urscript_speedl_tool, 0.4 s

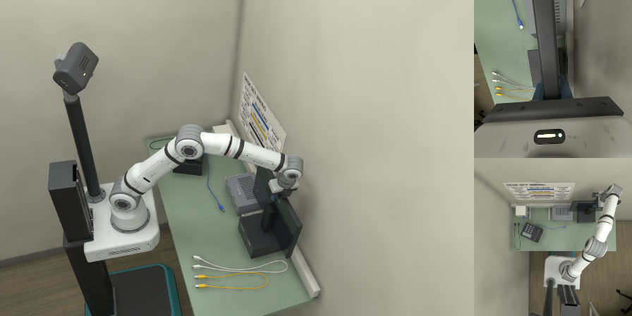R 277 1171 987, -8 98 19, 94 1 35, 22. Base. Camera 1458, 7 70 71, 100 -10 0

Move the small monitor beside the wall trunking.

speedl(in_tool([0.003, -0.007, -0.003, 0.00, 0.00, 0.00]), a=5)
rq_move(254)
set_base([0.000, 0.000, 0.000])
